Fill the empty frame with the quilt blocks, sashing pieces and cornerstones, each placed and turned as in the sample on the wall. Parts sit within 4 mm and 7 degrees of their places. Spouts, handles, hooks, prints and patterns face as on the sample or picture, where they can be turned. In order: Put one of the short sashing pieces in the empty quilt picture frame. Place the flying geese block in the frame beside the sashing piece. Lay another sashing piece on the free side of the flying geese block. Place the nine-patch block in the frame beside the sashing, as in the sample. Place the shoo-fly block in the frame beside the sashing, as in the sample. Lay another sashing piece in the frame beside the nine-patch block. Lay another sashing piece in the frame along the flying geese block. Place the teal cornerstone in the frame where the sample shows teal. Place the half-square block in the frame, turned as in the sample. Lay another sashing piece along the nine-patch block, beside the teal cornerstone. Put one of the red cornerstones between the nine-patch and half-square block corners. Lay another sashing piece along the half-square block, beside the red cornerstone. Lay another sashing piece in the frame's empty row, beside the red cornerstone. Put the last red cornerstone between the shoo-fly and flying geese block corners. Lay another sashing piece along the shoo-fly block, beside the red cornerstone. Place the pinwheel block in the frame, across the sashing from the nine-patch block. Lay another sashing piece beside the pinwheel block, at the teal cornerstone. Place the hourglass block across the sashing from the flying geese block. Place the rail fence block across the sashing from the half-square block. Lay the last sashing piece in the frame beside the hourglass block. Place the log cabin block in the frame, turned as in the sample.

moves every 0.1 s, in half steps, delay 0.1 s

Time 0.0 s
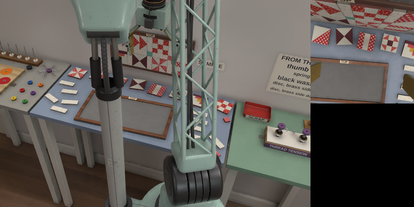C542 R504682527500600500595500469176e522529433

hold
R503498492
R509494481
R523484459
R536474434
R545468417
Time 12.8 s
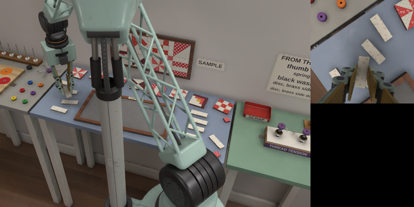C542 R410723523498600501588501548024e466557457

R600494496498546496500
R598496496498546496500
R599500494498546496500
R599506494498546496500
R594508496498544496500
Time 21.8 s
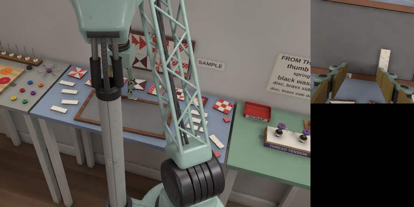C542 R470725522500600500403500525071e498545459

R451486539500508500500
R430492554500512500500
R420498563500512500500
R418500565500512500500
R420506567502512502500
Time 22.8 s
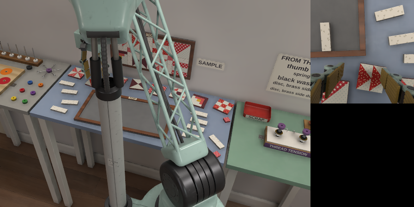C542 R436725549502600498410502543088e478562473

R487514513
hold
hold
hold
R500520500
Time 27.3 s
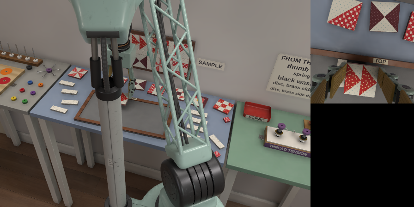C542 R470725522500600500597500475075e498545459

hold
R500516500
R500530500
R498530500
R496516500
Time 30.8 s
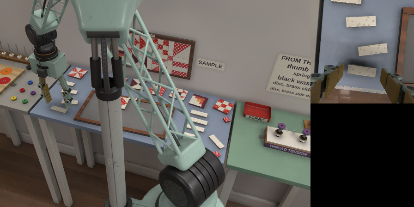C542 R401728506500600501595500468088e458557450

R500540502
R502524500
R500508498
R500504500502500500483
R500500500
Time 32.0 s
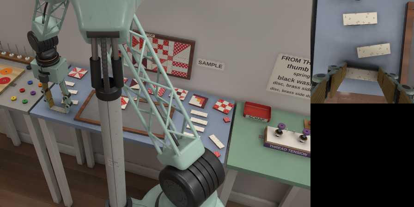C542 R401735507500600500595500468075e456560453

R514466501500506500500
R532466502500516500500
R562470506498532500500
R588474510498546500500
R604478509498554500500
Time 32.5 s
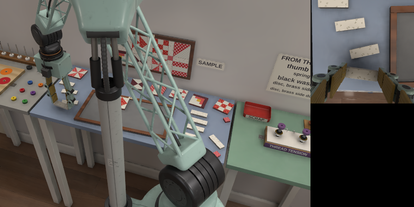C542 R408727507500600501590500456075e462554450

R604480509500554498500
R604486509500554496500
R604488509498554496500
R602492509498552496500
R602494509498552496500
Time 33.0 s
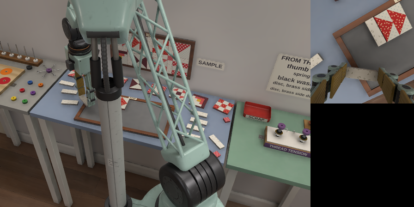C542 R435723510498600500558501418075e480546450

R602500509500554496500
R604500509500554496500
R604504509500554496500
R602506511498554496500
R598508510498550496500
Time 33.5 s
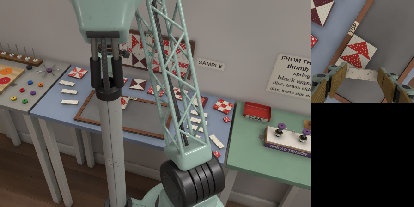C542 R462722512498600500512501401075e495541451

R590510510498546494500
R568516504500534494500
R540516503500522496500
R518510503
R506504502500502496500
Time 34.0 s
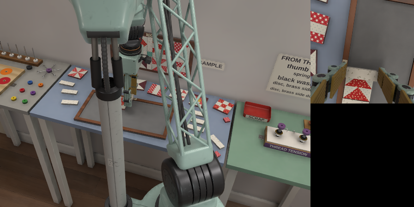C542 R482725514498600500476499403075e505541454

hold
hold
R498516498
R496530498
R496532500
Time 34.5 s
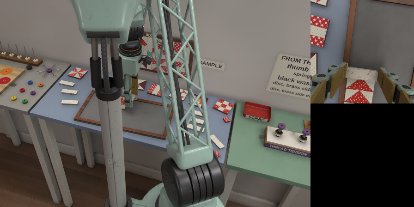C542 R483726514500600500475500403075e504542455

R498520502
R498514502
R496512502
R496508500
R498504500500500500510
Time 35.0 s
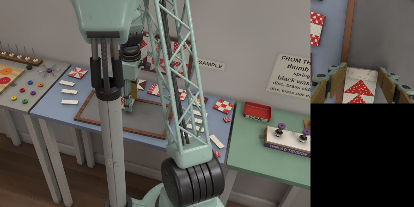C542 R482732514500600500475500403075e502545460

R500502500500500500507
hold
hold
R500498500
R500488500
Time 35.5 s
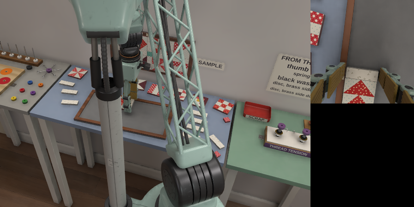C542 R482733514500600500475500403082e502545460

R502476500500500500506
R516470501500496500500
R534470500500490500500
R566474502500478500500
R592478502500470500500
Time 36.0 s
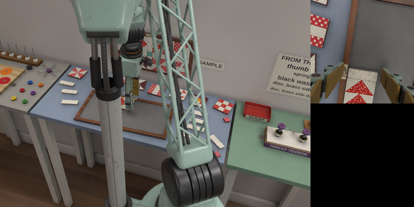C542 R485727514500600500478500402088e505542456

R608482505500466500500
R610484503500466498500
R610488503500466498500
R608488503500466496500
R610492503500466496500
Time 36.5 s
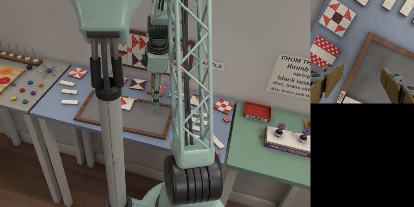C542 R512722515498600500508501400088e522538452

R608494503498466494500
R610498503498464494500
R608498503500464494500
R610500503500466494500
R610504505500466496500
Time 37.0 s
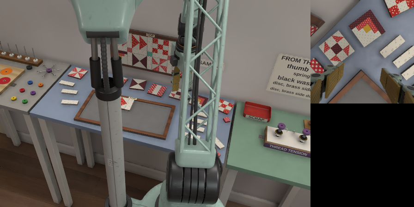C542 R540721516498600500540501408088e538537452

R610508505500466496500
R612510503500466494500
R610510503500466494500
R608512505500466494500
R604516503500468494500
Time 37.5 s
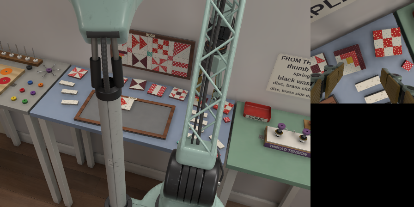C542 R569722517498600500566502425088e554539453

R594518502500470494500
R570522502500478494500
R544522501498486494500
R520516501
R506506500500498496500
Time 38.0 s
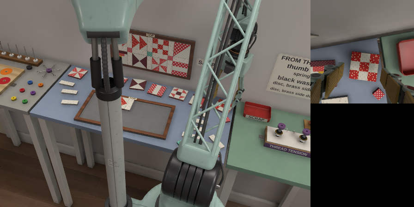C542 R590727517498600500582502443088e567544457

R500500500
hold
R500504502
R498518502
R498536502
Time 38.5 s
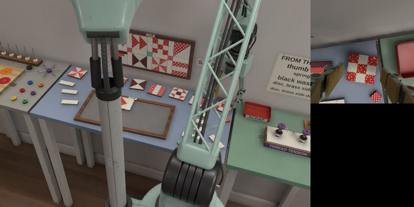C542 R591728517500600500583500444088e567544458

R500536500
R500524500
hold
hold
R500500500
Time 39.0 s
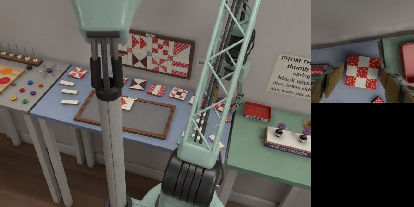C542 R591735517500600500583500444088e569548463

R500502500500502500483
hold
R500500500500500500500
hold
hold
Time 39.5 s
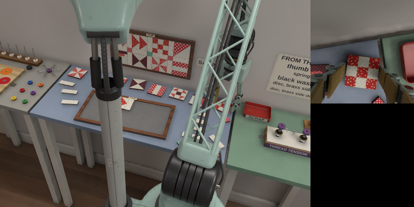C542 R591735517500600500582500443075e569548463

hold
R500492500500500500495
R500480500
R492470497
R478466499500498500500
R450468497500494500500
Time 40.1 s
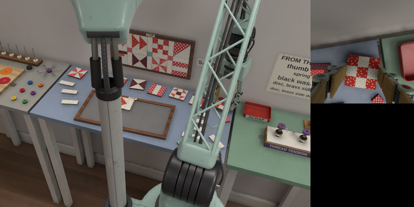C542 R590731517500600500582500443075e567546460

R418472495498490500500
R398476493498490500500
R392480493500490502500
R390482493500488504500
R390484493500488506500
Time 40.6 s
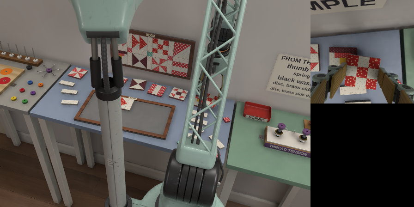C542 R569724516502600500586498449075e552540455

R392488493498488506500
R392492493498488506500
R392496493500488504500
R390498493500488504500
R392500493500488506500
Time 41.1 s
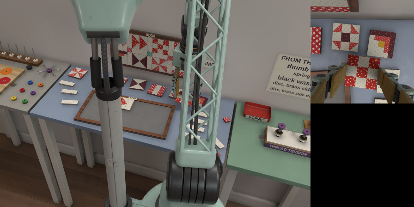C542 R541721514502600500591498459075e536537451

R392502493500490506500
R390504493500490506500
R390506493500488506500
R394510495498488506500
R398512493498490506500
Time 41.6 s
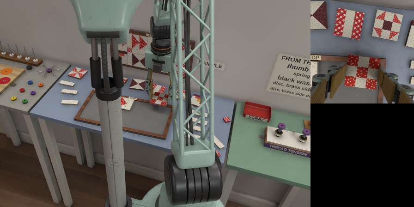C542 R512722512502600501595498468075e521537450

R416514495500492504500
R444516496500494504500
R470514500500496506500
R488508501
hold
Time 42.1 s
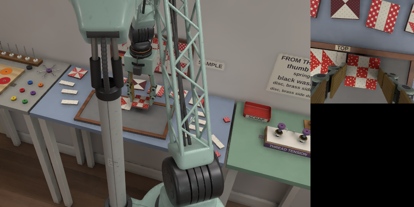C542 R494725511502600500597499475075e510539453

hold
hold
R500516500
R498530502
R498532502
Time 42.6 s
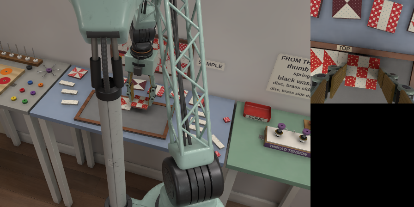C542 R494726511500600500597500475075e510540454

R498518500
R496510500
R496508500500500500510
R498504502500500500507
hold
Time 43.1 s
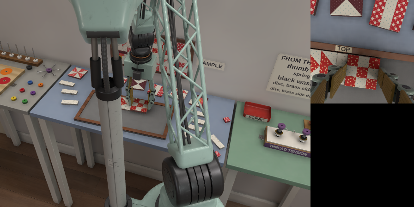C542 R493732511500600500597500475075e509543458

hold
R500500500
R500488498
R502476500500500500506
R512468505
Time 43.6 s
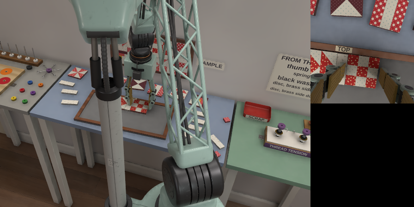C542 R493731511500600500597500475082e509542458

R527470514500502500500
R554476528500506500500
R580482537500508500500
R593490544500508500500
R593494542500508498500
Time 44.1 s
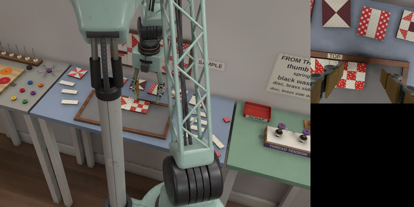C542 R503724517499600500596501472088e517539455

R591500544500510496500
R591504542500510496500
R588508542500508496500
R582514537502506496500
R560520528502506496500
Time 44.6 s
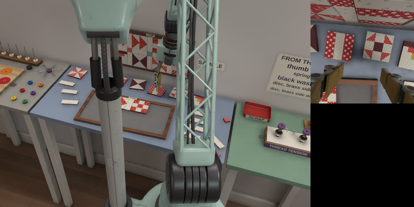C542 R527724528498600499593501464088e531542461

R537524516
R515518509
hold
hold
hold
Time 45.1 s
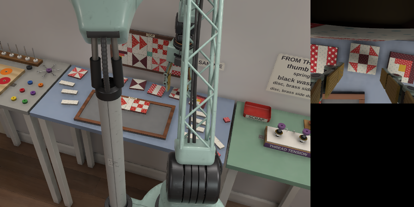C542 R537728532499600500592501462088e536545466

R500520500
R498538500
R498538500
R500520498
R500508500
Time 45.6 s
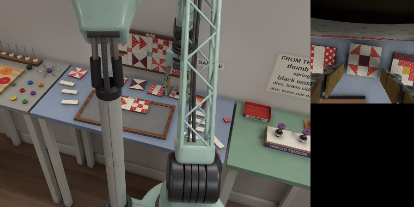C542 R536734532500600500593500462088e535548470

hold
R500500500
R500500498500500500483
hold
R500500500
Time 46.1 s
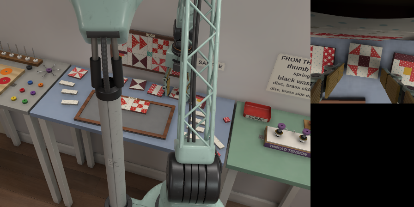C542 R536735532500600500593500462088e535549471

hold
hold
hold
R500498500500500500495
R500488500
R498476500
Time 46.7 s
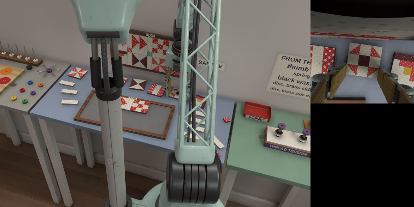C542 R536734532500600500593500462075e535549471

R486466497
R468466494
R435470490500498500500
R407474488500494500500
R393478485
